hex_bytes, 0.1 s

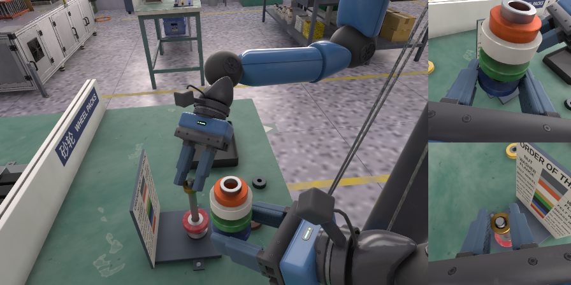R -61 358 342, -31 67 -67, -91 0 42, 28. L 15 321 220, -77 34 54, 57 0 82, 55. Camera 531, -3 62 79, 100 4 0

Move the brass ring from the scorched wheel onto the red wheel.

75D801895800800800FFF800800800800800800860
